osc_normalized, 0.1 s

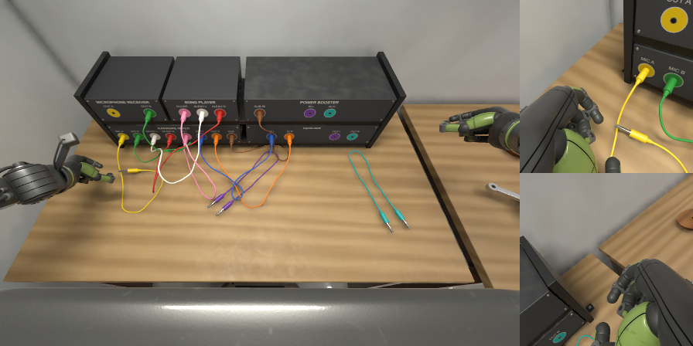R 461 -429 263, 54 52 -66, 56 -81 -17, 14, tips 17 26 106, 17 67 108, 6 43 74, -10 40 66, -22 39 59. L 429 444 94, 32 -35 -88, -61 -79 10, 28, tips 17 -18 108, 16 -79 110, 6 -44 74, -10 -40 66, -21 -39 60. Base. Head 0 58. Camera 89 0 639, 53 0 -85, 0 -100 0

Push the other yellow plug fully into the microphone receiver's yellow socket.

[0.000, 0.000, 0.000, 0.000, 0.000, 0.000, 0.70, 0.000, 0.000, 0.000, 0.000, 0.000, 0.000, 0.000, 0.000, 0.000, 0.000, 0.000, 0.000, 0.000, 0.000, 0.000, 0.053, 0.013, -0.049, 0.015, -0.003, -0.174, 0.63, 0.000, 0.000, 0.000, 0.003, 0.022, 0.000, 0.000, 0.000, 0.000, 0.000, 0.000, 0.000, 0.000, 0.000, 0.000, 0.000, 0.000, 0.000, 0.000, 0.000]
